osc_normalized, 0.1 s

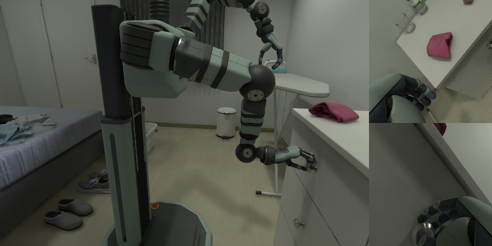R 555 -51 707, 76 1 -65, 65 0 76, 13, tips 12 32 103, 27 55 105, 4 60 106, -11 55 102. L 440 188 1025, -25 -1 -97, -97 1 25, 44, tips 13 -11 104, 18 -68 105, 3 -68 105, -11 -68 102. Base. Camera 273 -724 1066, -18 93 -32, 98 19 0

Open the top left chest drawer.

[0.005, 0.001, -0.003, 0.000, 0.000, 0.000, 0.99, 0.000, 0.000, 0.000, 0.001, 0.007, 0.002, -0.002, -0.007, -0.005, 0.000, 0.000, 0.000, 0.007, 0.002, -0.003, 0.000, 0.000, 0.000, -0.09, 0.000, 0.000, 0.000, 0.000, 0.000, 0.000, 0.000, 0.000, 0.000, 0.000, 0.000, 0.000, -0.027, 0.000, 0.000]
